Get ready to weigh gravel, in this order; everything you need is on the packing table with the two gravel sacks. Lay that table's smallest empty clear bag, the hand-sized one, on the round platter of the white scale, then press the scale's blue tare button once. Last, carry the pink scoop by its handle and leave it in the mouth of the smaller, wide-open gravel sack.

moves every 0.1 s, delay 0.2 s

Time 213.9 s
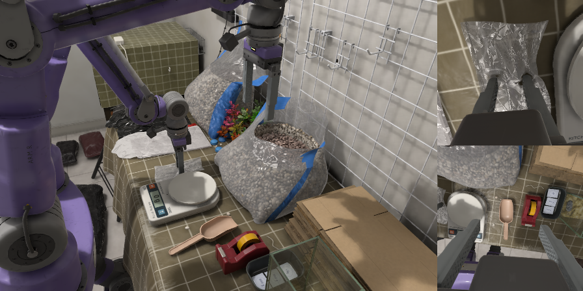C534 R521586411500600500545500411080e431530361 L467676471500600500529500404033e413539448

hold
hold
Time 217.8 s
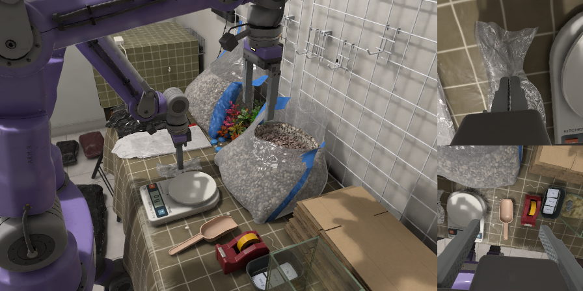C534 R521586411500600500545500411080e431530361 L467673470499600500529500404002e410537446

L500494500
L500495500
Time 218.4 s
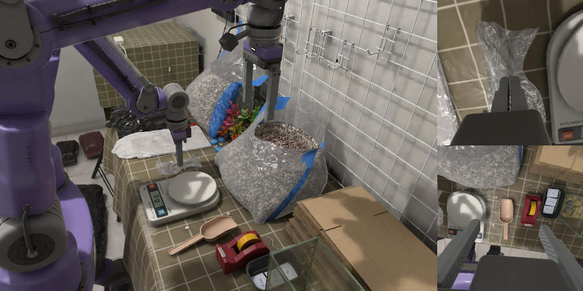C534 R521586411500600500545500411080e431530361 L467669470499600500529500404002e406536445

L500500500
hold
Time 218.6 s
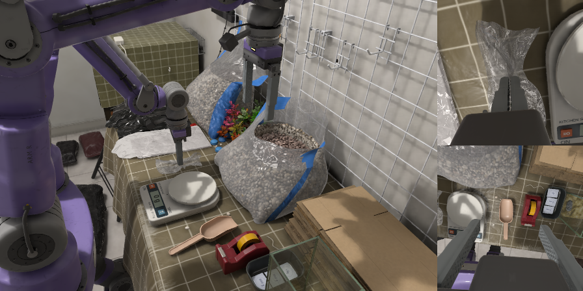C534 R521586411500600500545500411080e431530361 L467668470499600500529500404002e406535445

L500499500
L500495500
L500488499
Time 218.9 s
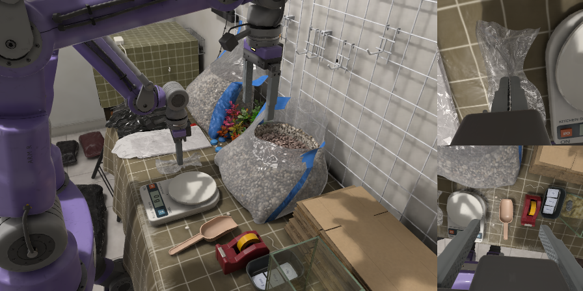C534 R521586411500600500545500411080e431530361 L467668470499600500529500404002e406535445

L502478494
L505472487
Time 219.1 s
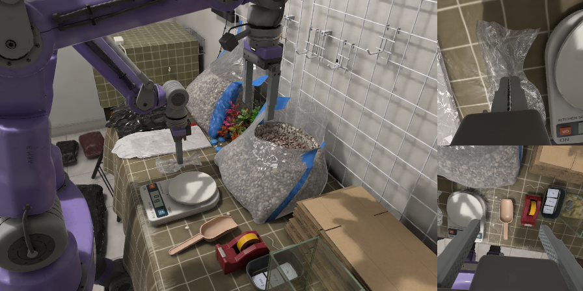C534 R521586411500600500545500411080e431530361 L467666470499600500529500404002e404534444

L511477474
L516487462
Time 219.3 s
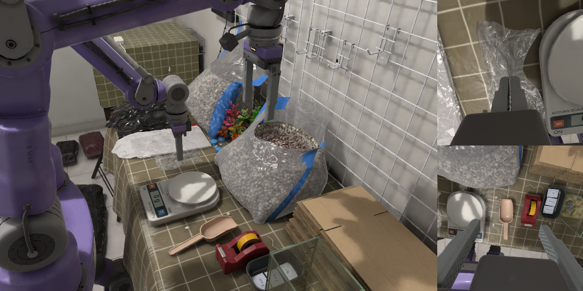C534 R521586411500600500545500411080e431530361 L469658466499600500529500404002e399532441

L519495456
L520500456
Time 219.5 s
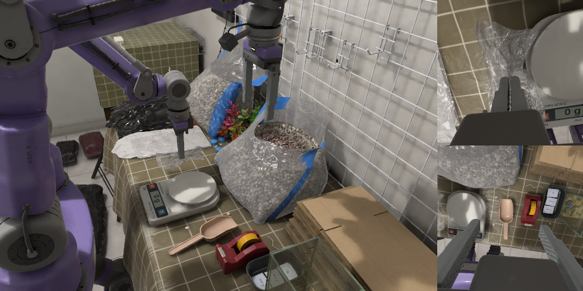C534 R521586411500600500545500411080e431530361 L472656460499600501529501404002e397532440

L517505461
L514509468
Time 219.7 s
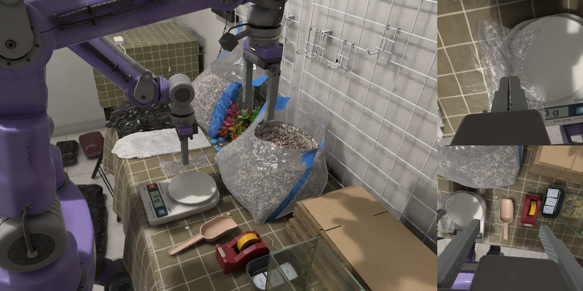C534 R521586411500600500545500411080e431530361 L476656450499600501529501404002e399532438

L510515479
L505519488
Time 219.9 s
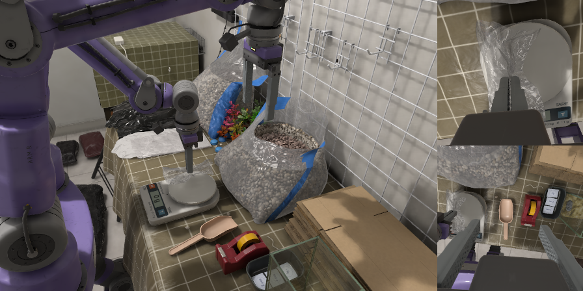C534 R521586411500600500545500411080e431530361 L480659441499600501529501404002e403533438

L502518495
L501514499500500500533
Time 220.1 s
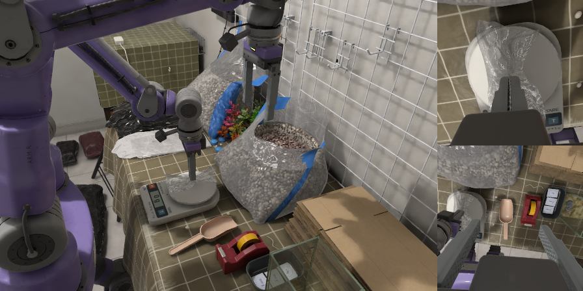C534 R521586411500600500545500411080e431530361 L480662440499600500529500404002e407535438

L500508500
hold
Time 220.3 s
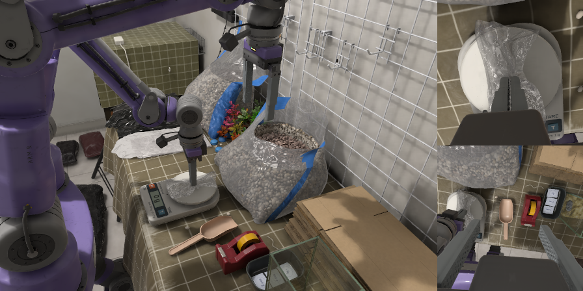C534 R521586411500600500545500411080e431530361 L481666439499600500529500404002e409536438

hold
hold
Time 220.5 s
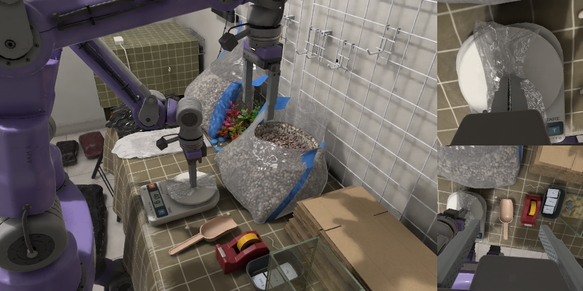C534 R521586411500600500545500411080e431530361 L481666439499600500529500404002e410536438

hold
hold
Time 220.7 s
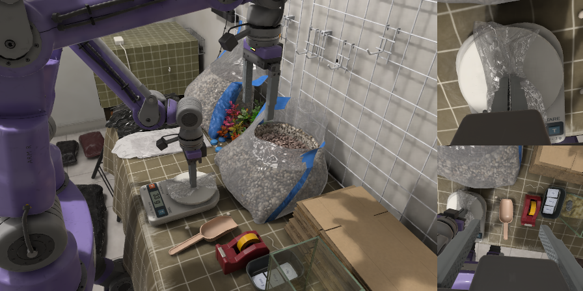C534 R521586411500600500545500411080e431530361 L481666439499600500529500404002e410536438

hold
hold
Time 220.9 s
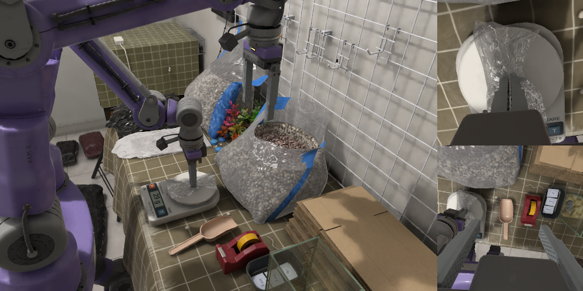C534 R521586411500600500545500411080e431530361 L481666439499600500529500404002e410536438

hold
hold
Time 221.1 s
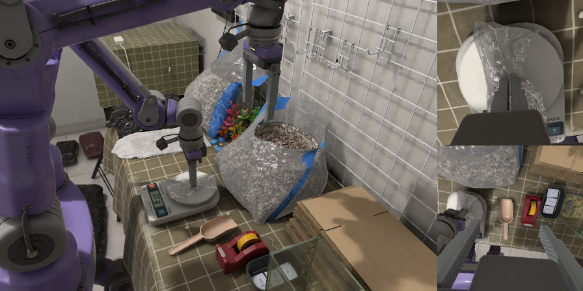C534 R521586411500600500545500411080e431530361 L481666439499600500529500404003e410536438

hold
hold
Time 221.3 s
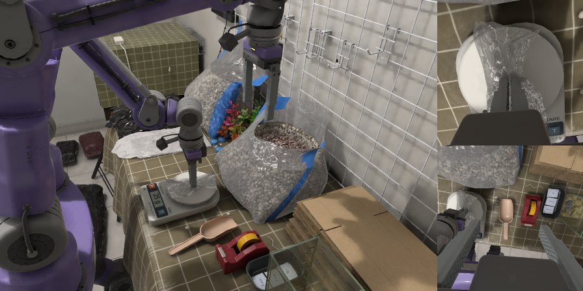C534 R521586411500600500545500411080e431530361 L481666439499600500529501404004e410536438

hold
hold
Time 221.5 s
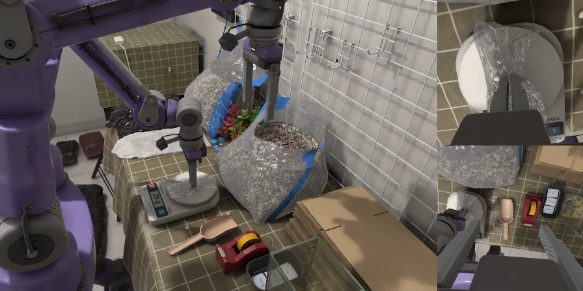C534 R521586411500600500545500411080e431530361 L481666439499600500529501404006e410536438

hold
hold
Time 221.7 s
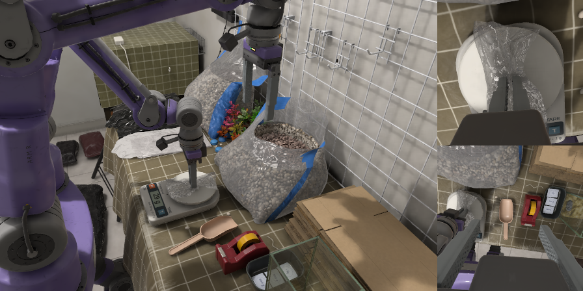C534 R521586411500600500545500411080e431530361 L481666439499600500529501404009e410536438

hold
hold
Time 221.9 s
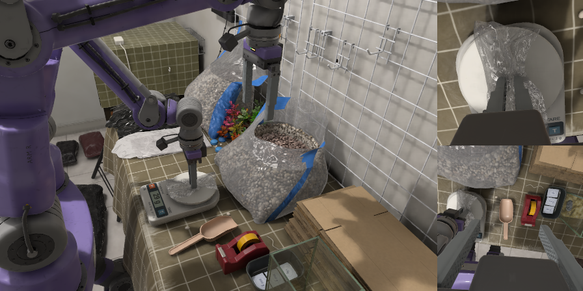C534 R521586411500600500545500411080e431530361 L480666439499600500529501404014e410536438

hold
hold
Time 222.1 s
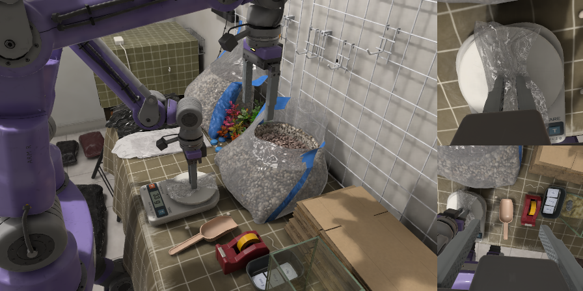C534 R521586411500600500545500411080e431530361 L480666439499600500529501404019e410536438

hold
hold
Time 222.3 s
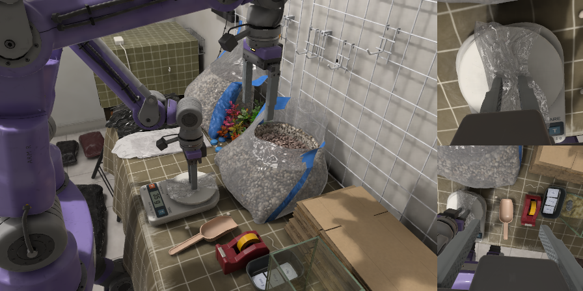C534 R521586411500600500545500411080e431530361 L480666439499600500529501404023e410536438

hold
hold
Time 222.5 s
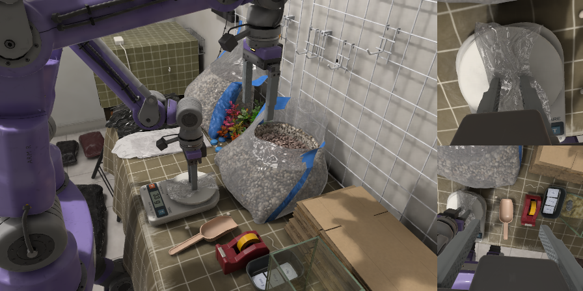C534 R521586411500600500545500411080e431530361 L480666439499600500529501404029e410536438

hold
hold
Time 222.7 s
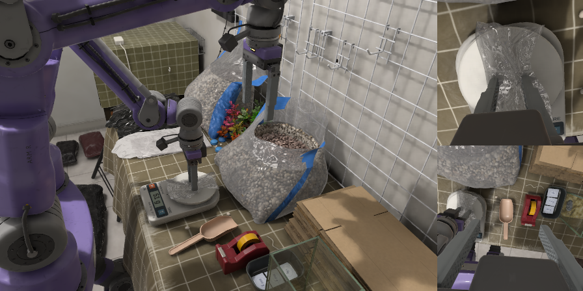C534 R521586411500600500545500411080e431530361 L480666439499600500529500404033e410536438

hold
hold
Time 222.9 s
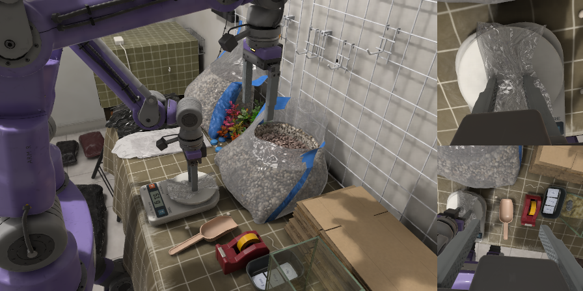C534 R521586411500600500545500411080e431530361 L480666439499600500529500404035e410536438

L501494501
L500487501
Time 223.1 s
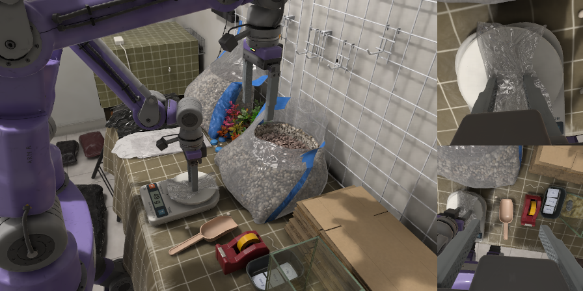C534 R521586411500600500545500411080e431531361 L481666439499600500529500404035e410536438

L500482500
L499484499
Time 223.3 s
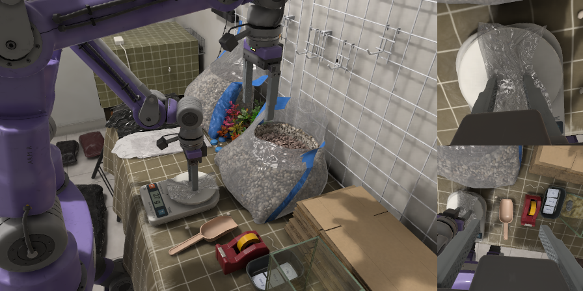C534 R522586411500600500545500411080e431531361 L481663440499600500529500404035e408535438

L499491500
L500498500
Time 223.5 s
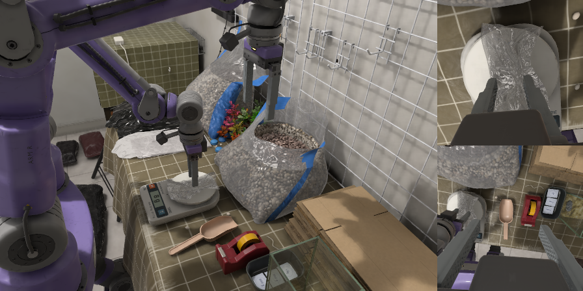C534 R521586411500600500545500411080e431531361 L481660439499600500529500404035e405534437

hold
hold
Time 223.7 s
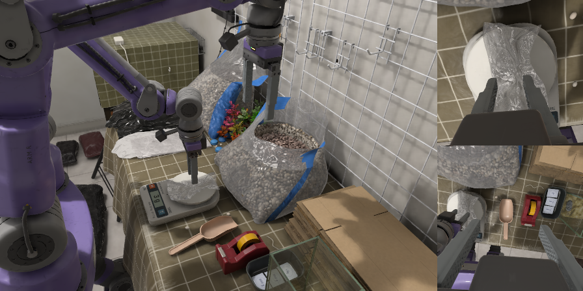C534 R521586411500600500545500411080e431530361 L481659439499600500529500404035e404534437

hold
hold
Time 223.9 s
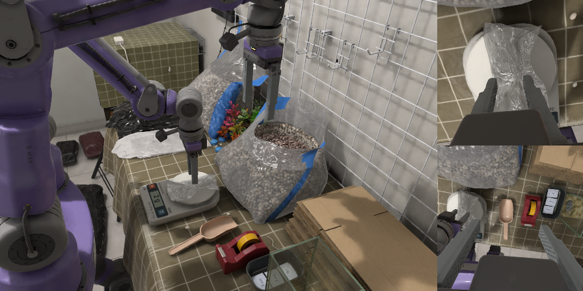C534 R521586411500600500545500411080e431530361 L481659439499600500529501404035e404534437

hold
L499501500
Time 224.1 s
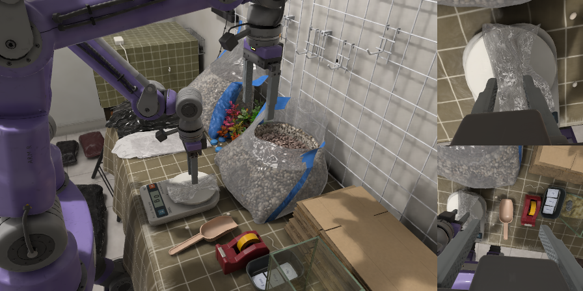C534 R521586411500600500545500411080e431530361 L481659439499600500529500404035e404534437

hold
hold
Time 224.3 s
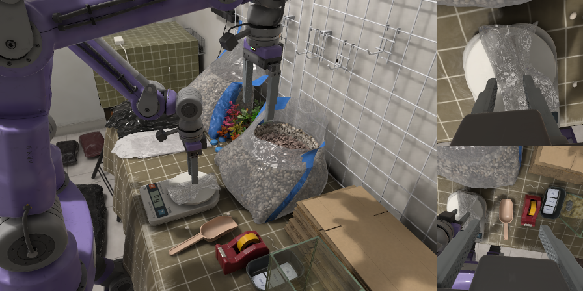C534 R521586411500600500545500411080e431530361 L481659439499600500529500404035e404534437

hold
R496505500500500500460 L500495500
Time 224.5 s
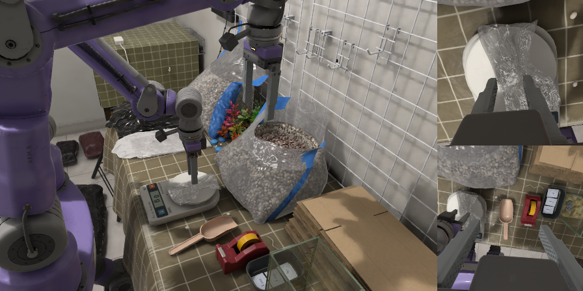C534 R521586411500600500545500411080e431530361 L481659439499600500529500404035e404534437

R490510500500500500460 L500487500
R481519501500501500460 L499474500
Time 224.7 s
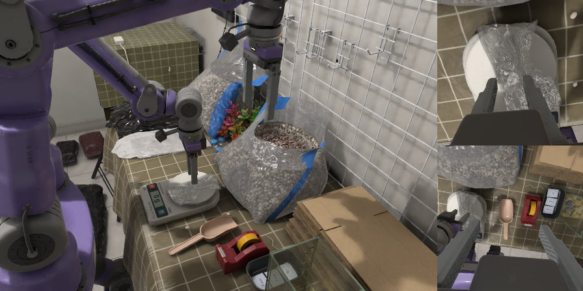C534 R521587411500600500545500411080e430530360 L481658439499600500529500404035e404533437

R473527502500501500460 L497463503500500500540
R468532502500501500460 L490461512500500500540
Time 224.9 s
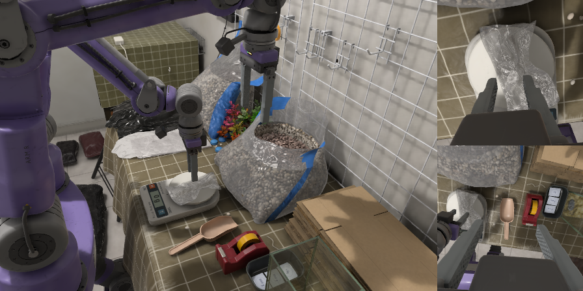C534 R517591411500600500544500410057e427530359 L481653440499600500529501404035e399532437

R466535502500502500460 L484465523500500500540
R466536502500502500472 L478476534500500500540
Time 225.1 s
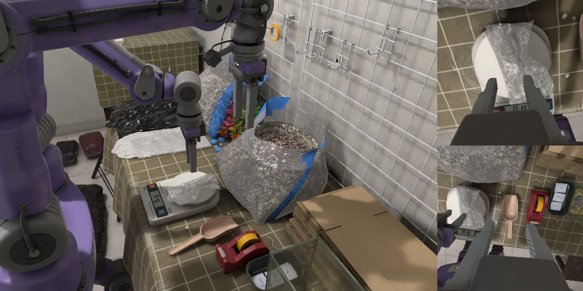C534 R510598412500600500543500410028e423529356 L479644442499600500529501404035e392530437

R465536502 L474486541500500500531
R465536502500501501500 L472492543
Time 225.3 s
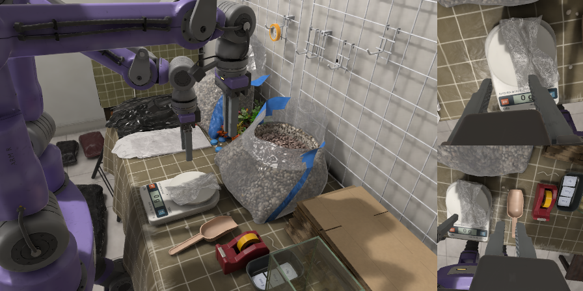C534 R503606412501600500542500409000e418528352 L474638449499600500529500404064e385529436

R465537502500502501500 L472494543
R465537502 L472494543501500500500
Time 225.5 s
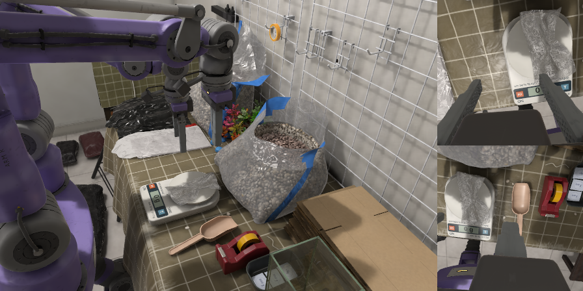C534 R493616413500600500541500409000e415528350 L467636461499600500529500404080e380529435

R465536502500501500500 L472494542
R465536502500501500500 L474494540
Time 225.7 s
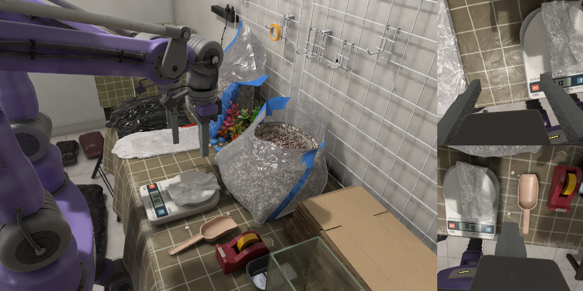C534 R487622413500600500540500408000e413529347 L462635468500600500529500404080e377528433

R465536502500502501500 L477495535
R466536502 L484497525
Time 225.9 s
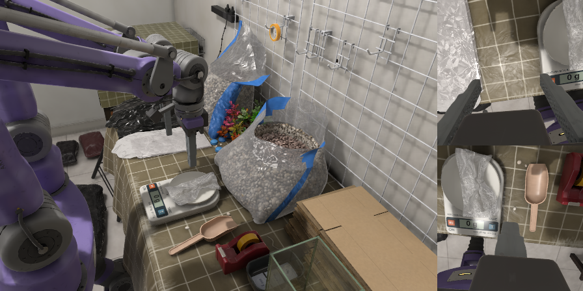C534 R480630413501600500539500408000e413529345 L456633476500600500529500404080e375528430

R467537502500501500500 L490498516
R469539502500501500500
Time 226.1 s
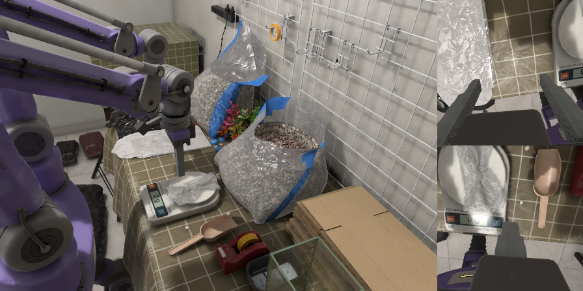C534 R472638414500600500538500408000e413529344 L452633482500600500529500404080e375528429

R473541502500502501500 L499500502
R482541502
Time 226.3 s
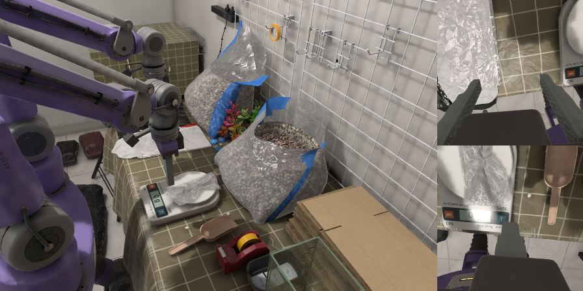C534 R463649414501600500537500407000e416529346 L451632484500600500529500404080e375528429

R490538501
R496529500
